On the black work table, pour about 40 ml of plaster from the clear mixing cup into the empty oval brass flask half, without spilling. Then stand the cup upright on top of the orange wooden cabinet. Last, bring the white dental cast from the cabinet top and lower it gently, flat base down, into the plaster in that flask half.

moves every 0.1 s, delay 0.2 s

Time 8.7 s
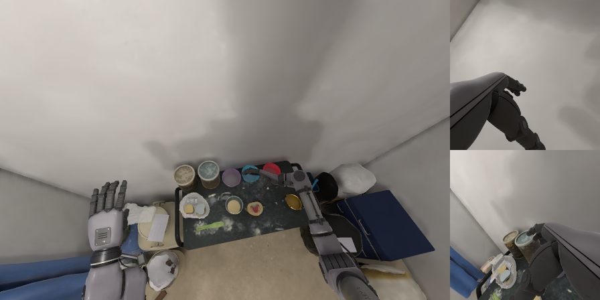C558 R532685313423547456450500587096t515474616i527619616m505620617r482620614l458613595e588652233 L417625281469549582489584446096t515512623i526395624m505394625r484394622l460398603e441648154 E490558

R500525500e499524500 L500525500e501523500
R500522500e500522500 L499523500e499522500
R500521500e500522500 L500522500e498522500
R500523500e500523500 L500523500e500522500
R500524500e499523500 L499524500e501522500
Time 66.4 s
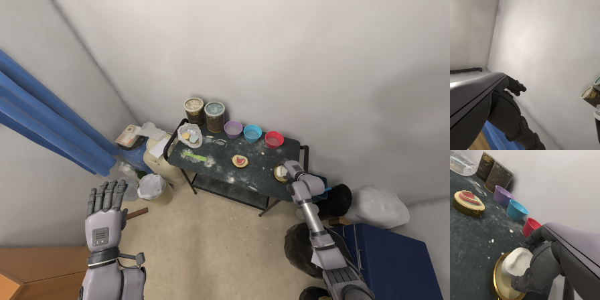C558 R582696337495597524482475595056t515511624i524582626m505584625r488543556l472540551e590649222 L418621279469549582490584446096t515512623i526395624m505394625r484394622l460398603e440644151 E490558

R500473501498501500500
R500464501495503499500
R500455502491505499500
R499452502488507499500t500515498m500495500
R499456503488507499500
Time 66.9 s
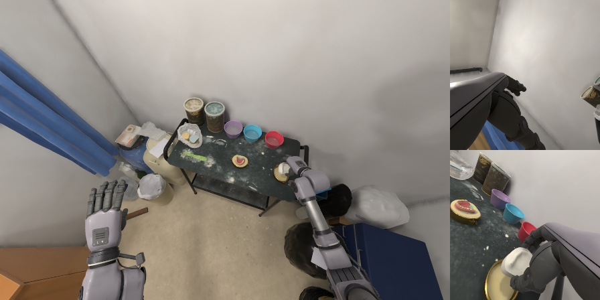C558 R582681337497598518485482597057t517511625i524582626m505583625r488543556l472540551e594647224 L418621279469549582489584446096t515512623i526395624m505394625r484394622l460398603e440644151 E490558

R500463503489507499500
R500473502491505499500
R500481501493503499500
R500490500
hold
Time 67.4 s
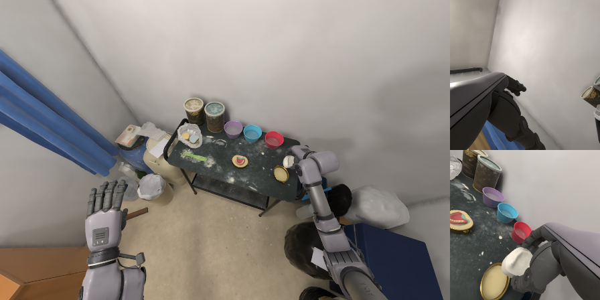C558 R582664337500600501495499600056t515512624i524582626m505584626r488543556l472540551e592645237 L418621279469549582490584446096t515512623i526395624m505394625r484394622l460398603e440644151 E490558

hold
hold
hold
B500503502
B500507504
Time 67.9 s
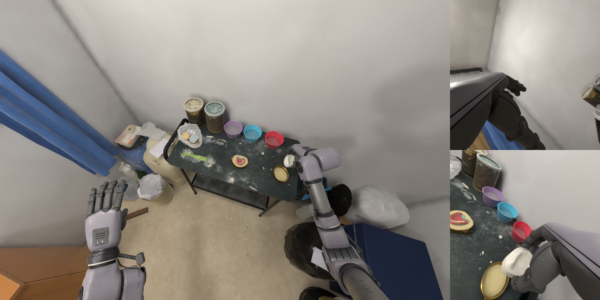C558 R582663337500600500495500600056t515512624i524582626m505584626r488543556l472540551e592645238 L418621279469549582490584446096t515512623i526395624m505394625r484394622l460398603e440644151 E490558

R498500500 B500512507
B500517510
B499523514
Rt500514499i500492499m500493499 B499528517
B499533520
